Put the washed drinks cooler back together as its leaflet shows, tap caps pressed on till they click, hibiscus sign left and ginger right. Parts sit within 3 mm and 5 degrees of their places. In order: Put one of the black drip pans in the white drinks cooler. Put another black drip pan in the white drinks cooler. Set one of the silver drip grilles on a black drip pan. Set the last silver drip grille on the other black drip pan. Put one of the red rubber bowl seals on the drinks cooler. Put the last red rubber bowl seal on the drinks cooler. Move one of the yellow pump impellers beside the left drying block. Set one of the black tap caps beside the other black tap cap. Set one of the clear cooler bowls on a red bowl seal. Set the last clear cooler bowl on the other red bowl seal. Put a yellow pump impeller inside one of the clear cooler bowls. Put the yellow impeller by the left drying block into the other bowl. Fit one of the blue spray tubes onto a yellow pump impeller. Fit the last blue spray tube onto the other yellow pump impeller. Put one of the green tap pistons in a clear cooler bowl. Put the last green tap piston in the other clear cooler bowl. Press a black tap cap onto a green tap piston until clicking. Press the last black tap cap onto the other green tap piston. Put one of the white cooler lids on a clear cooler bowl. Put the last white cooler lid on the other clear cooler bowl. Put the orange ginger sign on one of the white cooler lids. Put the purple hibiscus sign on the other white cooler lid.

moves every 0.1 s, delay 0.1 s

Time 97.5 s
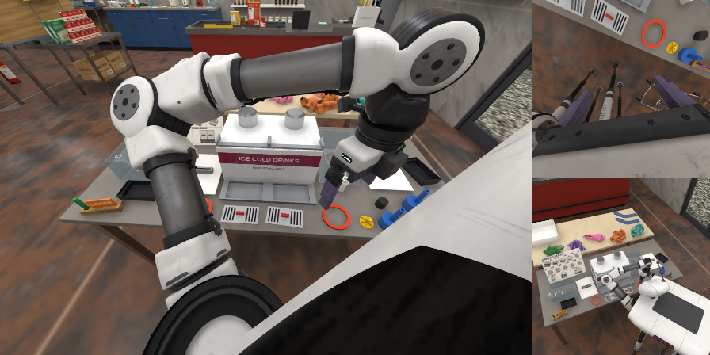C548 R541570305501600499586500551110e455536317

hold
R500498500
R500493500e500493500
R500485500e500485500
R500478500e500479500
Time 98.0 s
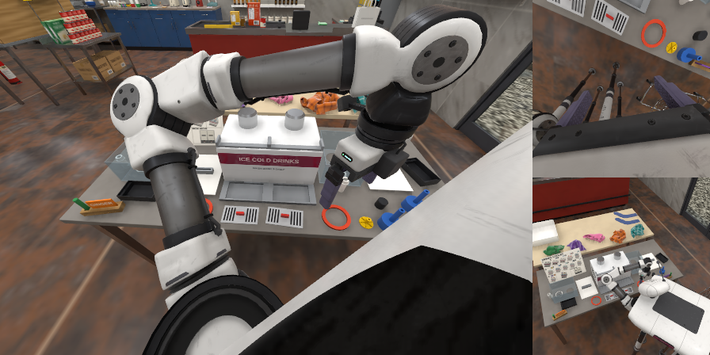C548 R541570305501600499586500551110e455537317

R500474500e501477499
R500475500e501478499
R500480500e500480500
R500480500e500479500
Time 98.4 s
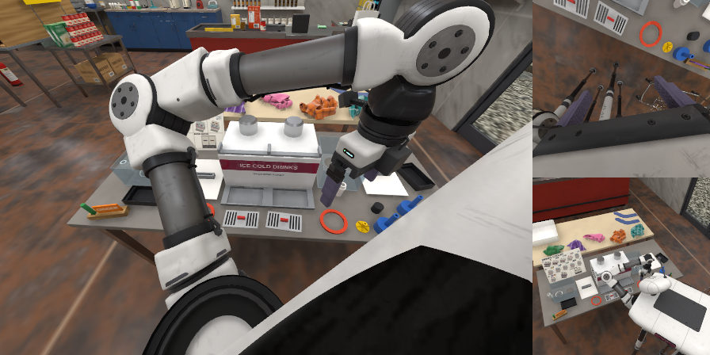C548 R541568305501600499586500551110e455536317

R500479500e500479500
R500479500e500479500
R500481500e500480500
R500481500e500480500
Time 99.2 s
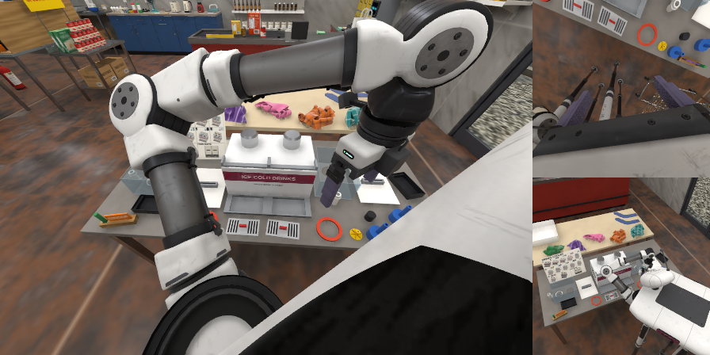C548 R541569305501600499586500551110e455536317

R500494500
hold
hold
hold
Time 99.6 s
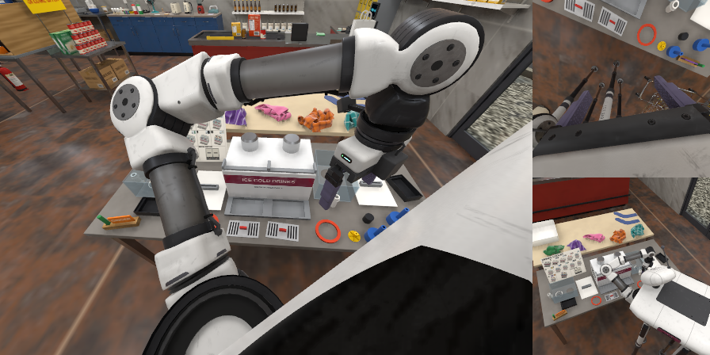C548 R541570305501600499586500551110e454536317

hold
R500492500500500500460
R500485500500500500460
R500482500500500500460
R500484499
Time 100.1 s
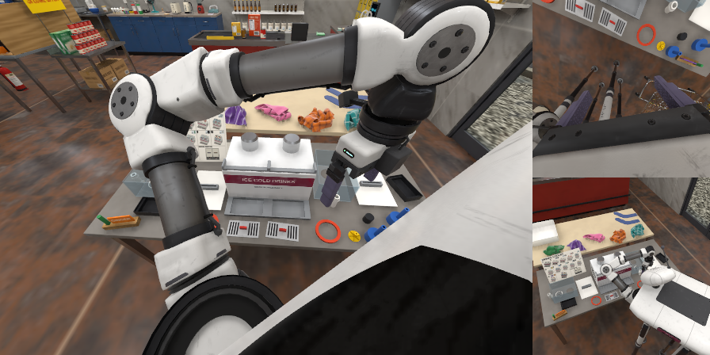C548 R541567305501600499586500551110e455535317

R500489500500500500460
R500496500500500500460
R500500500500500500460
R500500500500500500463
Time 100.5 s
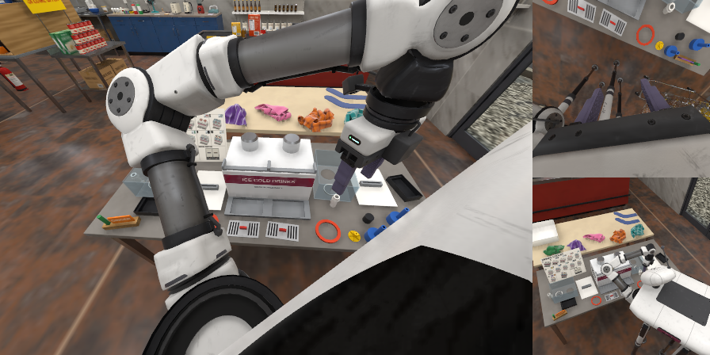C548 R540563305501600499586500551052e456533316

hold
hold
hold
B501499497
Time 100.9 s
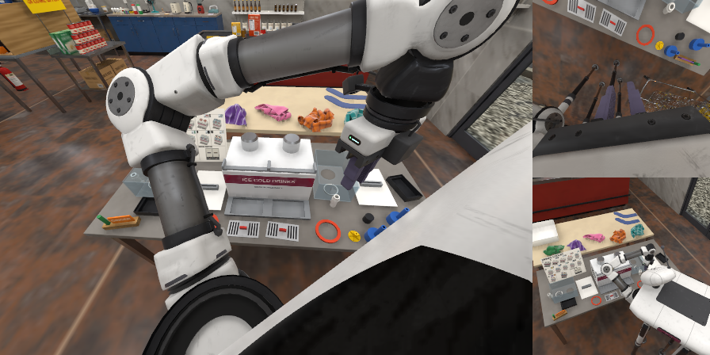C548 R540563305501600499586500551022e456533316

B504497488
B509494475
B513490462
B517487450
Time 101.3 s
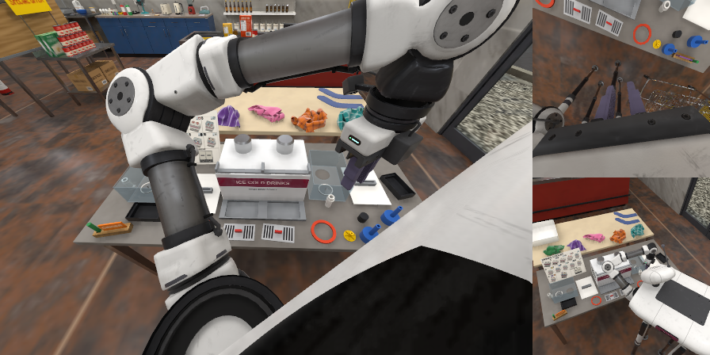C548 R540563305501600499586500551022e454533315

B520484440
B523482432
B525480427
B525479424
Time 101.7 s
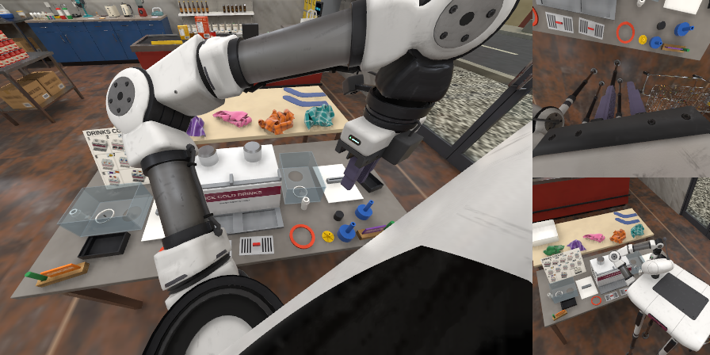C548 R540563305501600499586500551022e452533313

B525479424
B524480427
B523482432
R500500500 B520484439
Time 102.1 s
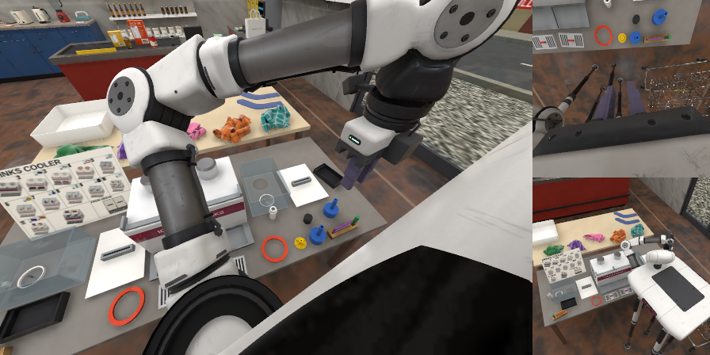C548 R540563305501600499586500551022e453533313

B517487449
B513490460
B509493473
B505497487
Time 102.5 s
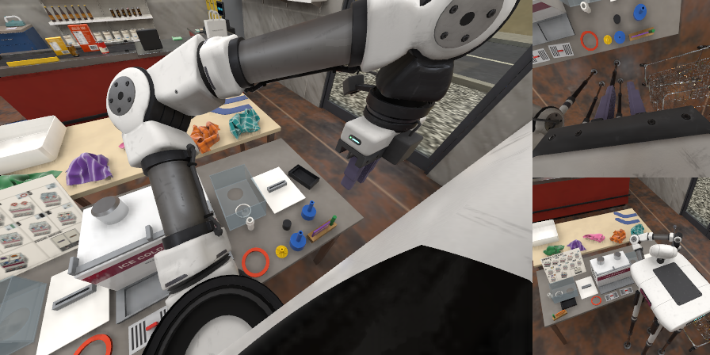C548 R541563305501600499586500551022e454533315

hold
hold
hold
hold
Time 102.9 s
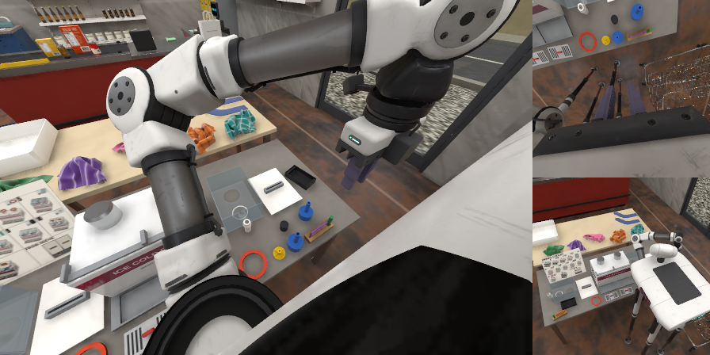C548 R541563305501600499586500551022e456533317

hold
hold
R500508508
R502518518500499500500
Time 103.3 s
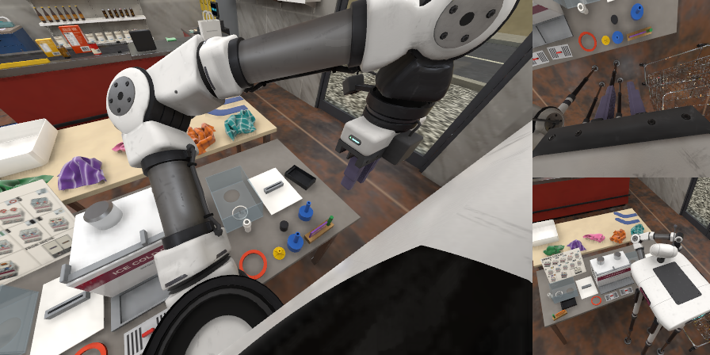C548 R541563305501600499586500551022e456533316

R503529530
R503536538500498500500
R503541544500497500500
R504544546501497500500
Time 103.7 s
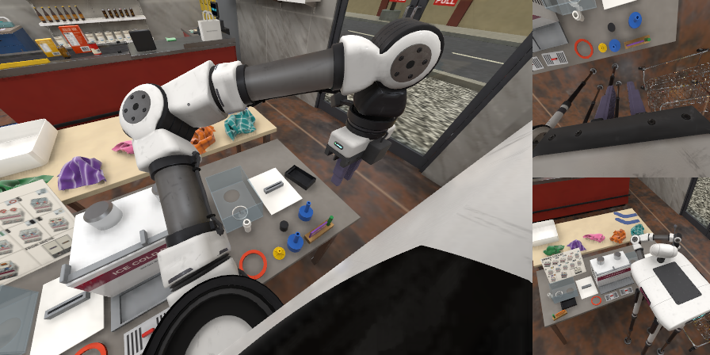C548 R542576318501600499585500553022e455540319

R504546547501497500500
R504546548501496499500
R504546549501496499500
R504545549501496500500
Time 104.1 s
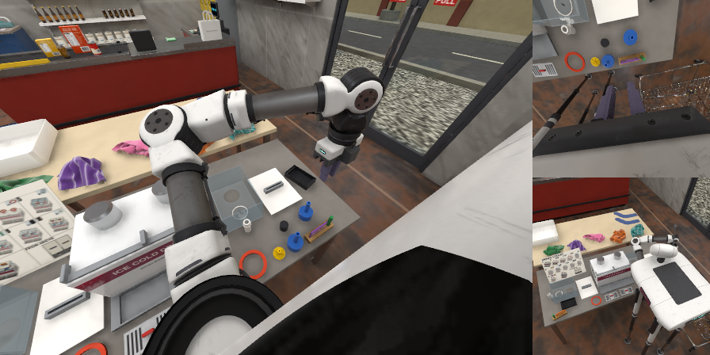C548 R543595338501600499582500558022e455550324

R504545548501496500500
R504545548501496500500
R504546549501496500500
R505546549501495500500
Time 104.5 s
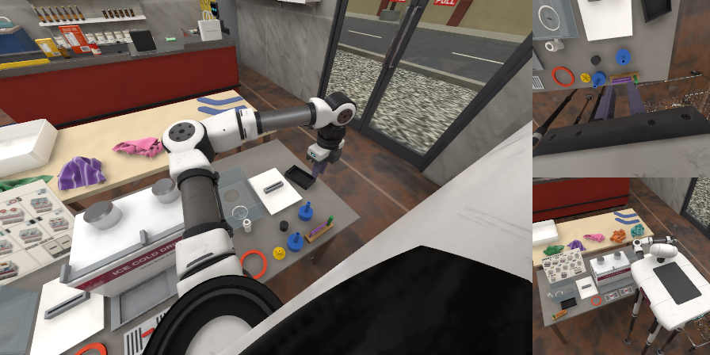C548 R545614358500600499578501562022e459561328

R505546549502495499500
R505545549502496499500
R504545549501496500500
R505545548501496500500
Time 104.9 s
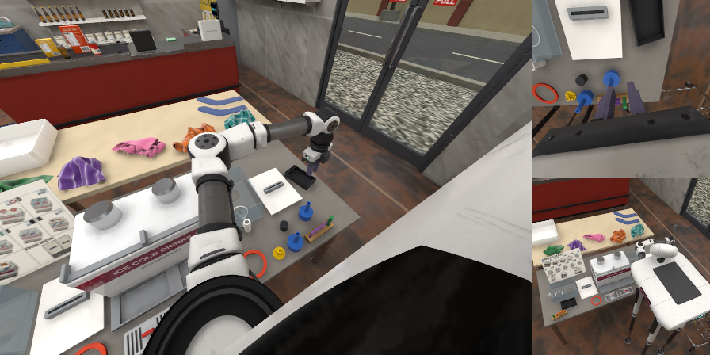C548 R546634378500600499574500567022e466571332

R505547546501496500500
R504549543502497499500
R504551535502497499500
R503551526
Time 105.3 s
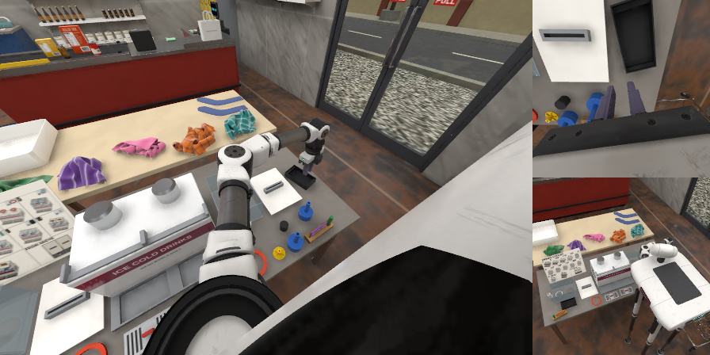C548 R547655395500600499571500571022e480582335

R502543515501498500500
R501532508
R501517503
hold
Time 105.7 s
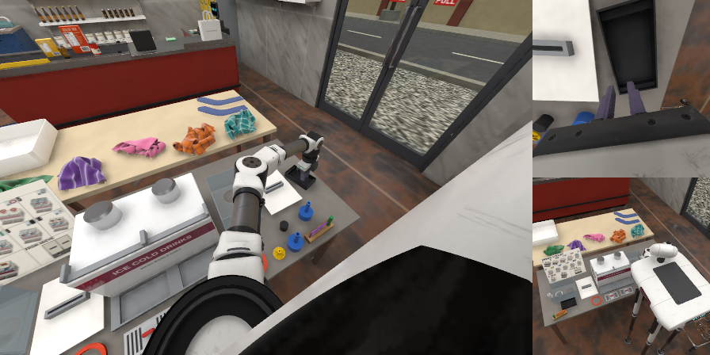C548 R548671401500600500569500573022e489591335

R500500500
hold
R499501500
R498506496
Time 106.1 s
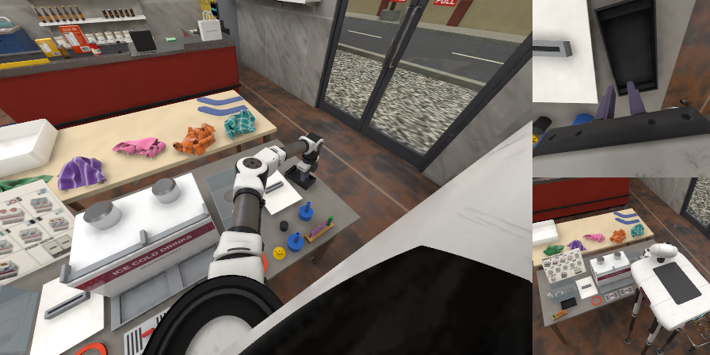C548 R548672401500600500569500573022e489592335

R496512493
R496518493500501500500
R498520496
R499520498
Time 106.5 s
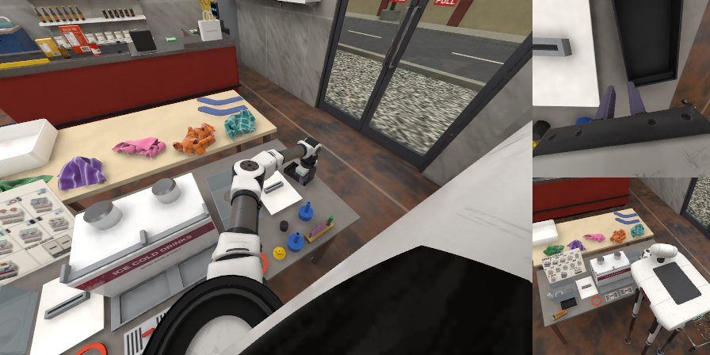C548 R547677399500600500569500572022e487594334

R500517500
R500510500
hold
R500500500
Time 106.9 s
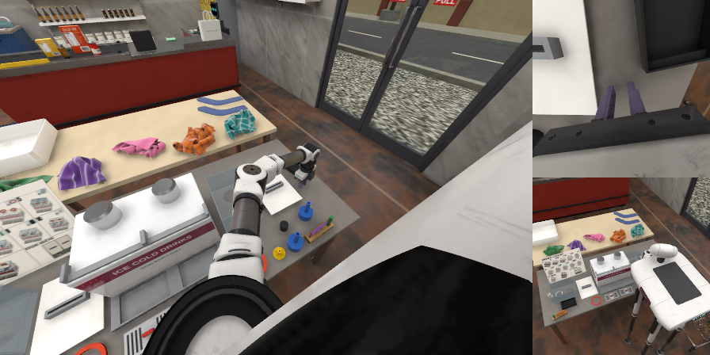C548 R547683398500600500569500572022e489597334

hold
R500498500
R500490500
R500481500
R500475500
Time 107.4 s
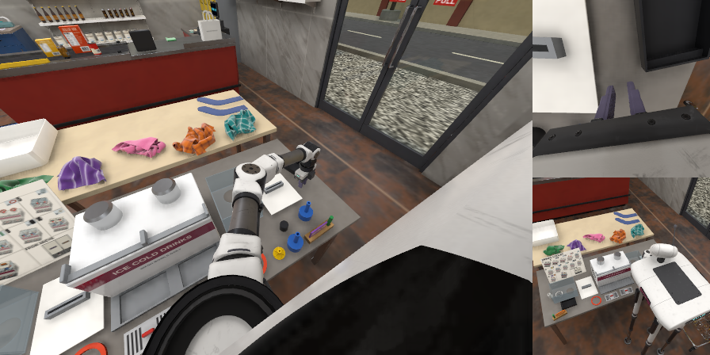C548 R547680398500600500569500572022e488597334

R500476500
R500485500
hold
hold
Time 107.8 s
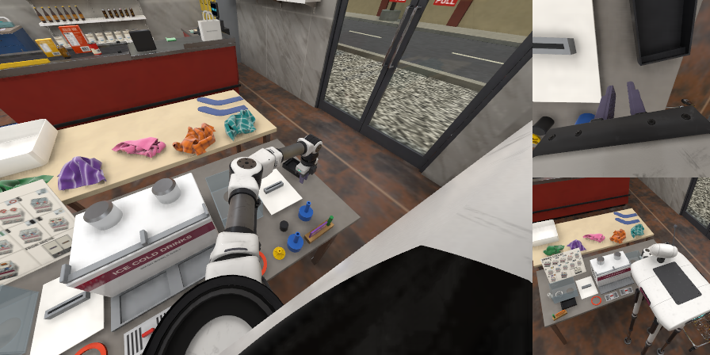C548 R547672398500600500569500572022e486592335

hold
R502492501
R505484503
R508481505500501500500
R509484506
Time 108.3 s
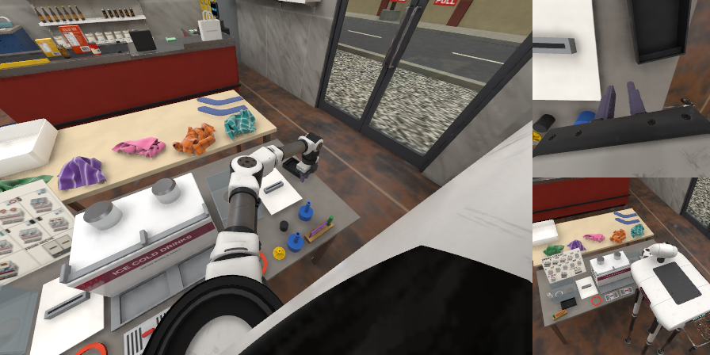C548 R548669399500600500569500572022e486590335

R506490504
hold
hold
hold
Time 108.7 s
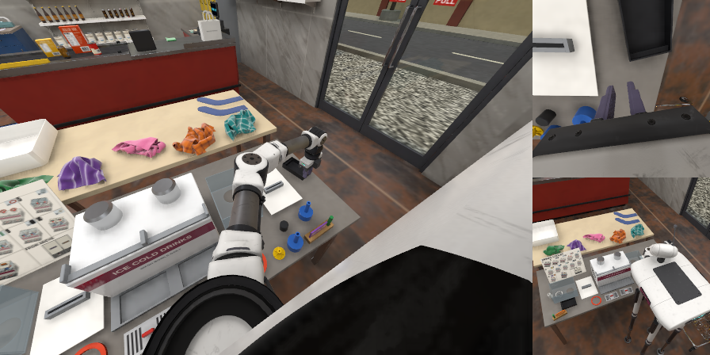C548 R550665400500600500570500571022e489588335

hold
B501500500
B509500501
B524500501
B536500502
B538500502
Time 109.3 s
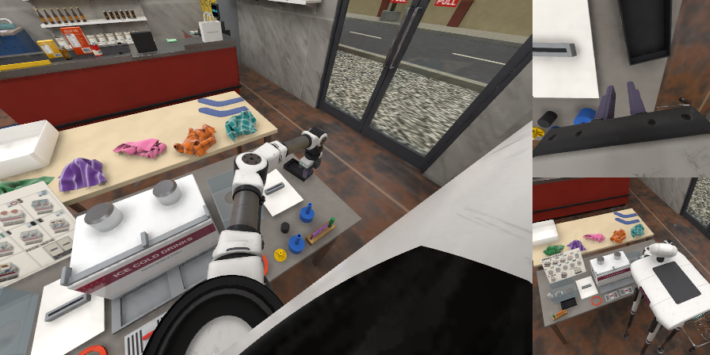C547 R550664401500600501570500571022e489589336

B527500502
hold
hold
hold
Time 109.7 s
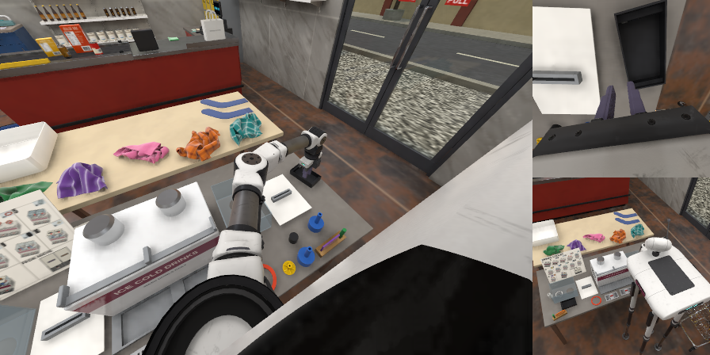C548 R550665400500600500570500571022e490588335

hold
hold
hold
hold
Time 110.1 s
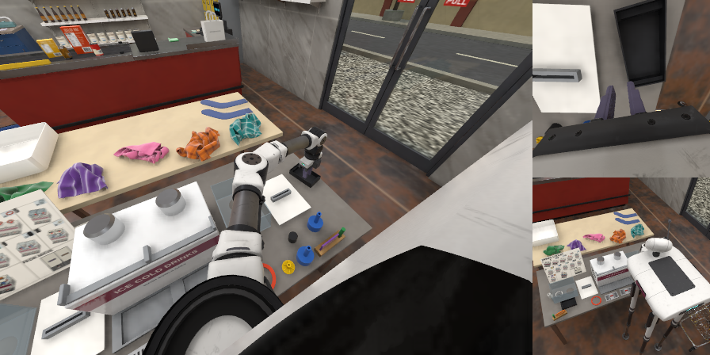C548 R550665400500600500570500571022e489588335

R504506503
R508513506
R509518506500501500500
R507518504
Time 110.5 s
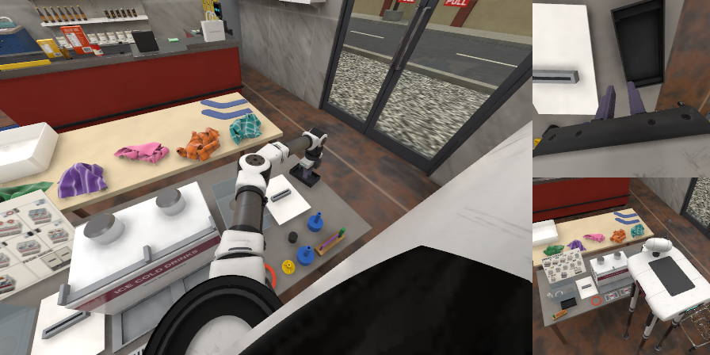C548 R552668402500600500570500571022e495591335

R504511502
R501504501
hold
hold
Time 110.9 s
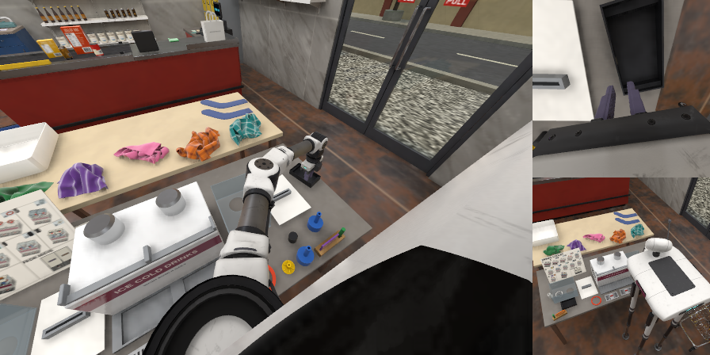C548 R553672403500600500571500571022e497592335

R500507499
R500514499
R501518499
R500518500
R500518500
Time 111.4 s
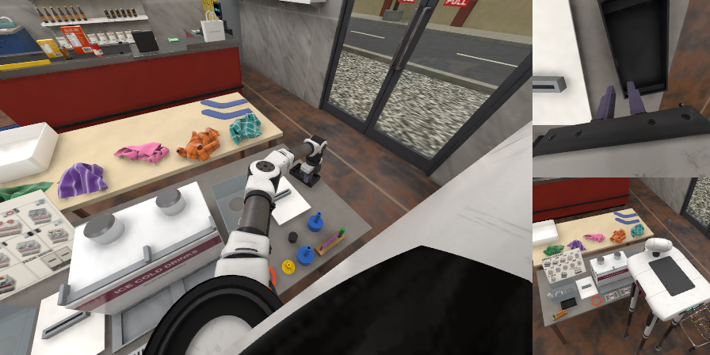C548 R553677402500600500571500571022e498595334

R500515500
R501508500
hold
hold
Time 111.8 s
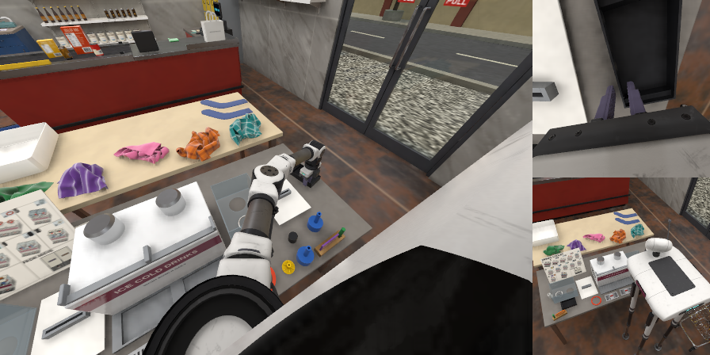C548 R553683402500600500571500571022e501598333

R500500500500500500478
hold
hold
hold
hold
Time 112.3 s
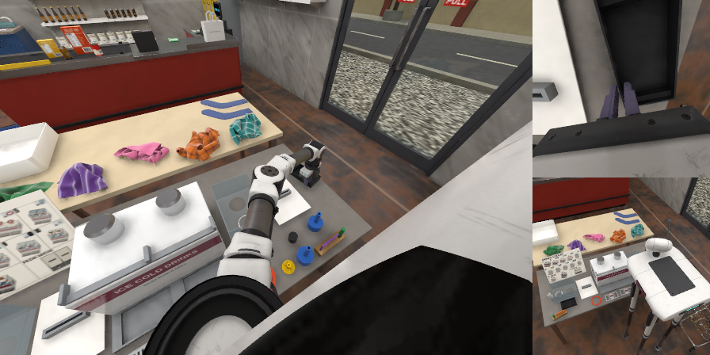C548 R553683402500600500571500571004e501598333

hold
R500498500
R499490500500499500500
R498479499500497500500
R495465497500493500500
